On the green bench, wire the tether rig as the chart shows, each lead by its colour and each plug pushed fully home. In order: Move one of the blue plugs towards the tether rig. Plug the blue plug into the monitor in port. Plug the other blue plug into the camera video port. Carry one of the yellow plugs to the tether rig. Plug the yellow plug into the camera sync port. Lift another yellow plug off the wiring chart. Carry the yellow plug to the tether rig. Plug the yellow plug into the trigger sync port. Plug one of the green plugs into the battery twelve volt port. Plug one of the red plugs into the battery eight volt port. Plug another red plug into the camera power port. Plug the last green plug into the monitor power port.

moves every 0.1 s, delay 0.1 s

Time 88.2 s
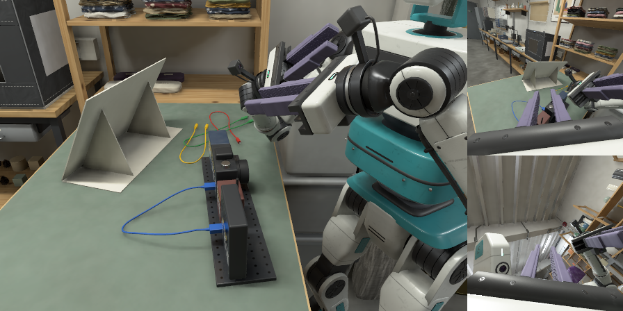C531 R542530401543434439485561422026e534618498 L509555388437538568561470573029e597584313

R499506535487507490500 L483500491485488498500
R497506535489509490500 L486503485486489498500
R494506535489510490500 L494510475489492497500
R493506535489511490500 L506521464493495496500
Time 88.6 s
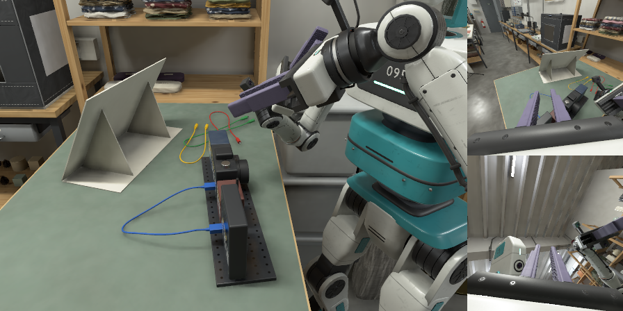C531 R541533417525418448483549415026e559629502 L502556384429553547548486587029e589571313

R494506535489511490500 L515529455495497495500
R494506535489511490500 L518532454495499494500
R495505528491508492500 L517531455495499494500
R497502514496504496500 L516531455496498494500
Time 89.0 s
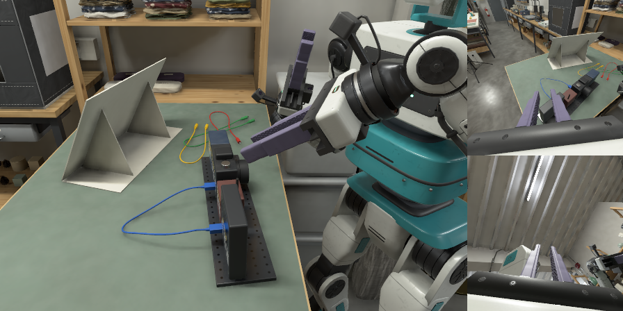C531 R538536432504409459474539412026e585631503 L508568364432562539543490590029e601573307

L516531454496498494500
L516531455496498494500
R500500499499499500500 L516531455495498494500
L516531454495498494500
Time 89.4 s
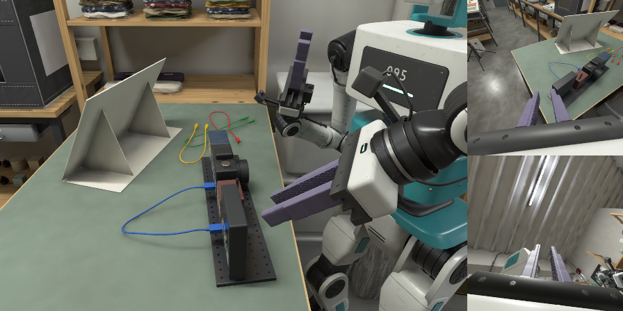C531 R538536434501408460473538411026e591630503 L515582344437570534539492592029e616576303

L516531454496498494500
L517531455496498494500
L517531455495498494500
L517531454495498494500
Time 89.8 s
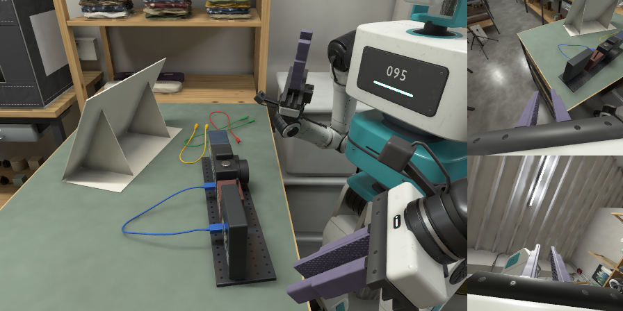C531 R538536434501408461474537411026e591630502 L523595324442577527536495593029e628575301

L517531454495498494500
L517530454495498494500
L516530455495498494500
L517530454496498494500
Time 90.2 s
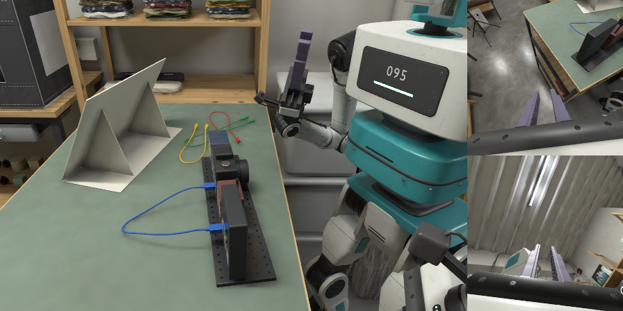C531 R538536434501408461474537411026e591630502 L530609304448583520534498594029e635574301

L513524465497499495500
L506511484
L501502497
L500499500499499500500
